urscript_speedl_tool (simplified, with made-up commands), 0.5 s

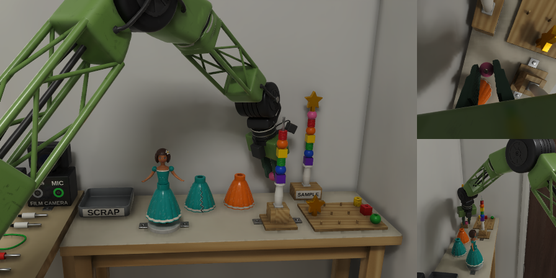R 187 400 1013, 26 94 20, 60 0 -80, 25. Base. Camera 465, 0 27 96, 100 -1 0

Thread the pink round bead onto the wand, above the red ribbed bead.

speedl(in_tool([0.074, 0.039, -0.214, 0.00, 0.00, 0.02]), a=5)
rq_move(205)
set_base([0.000, 0.000, 0.000])
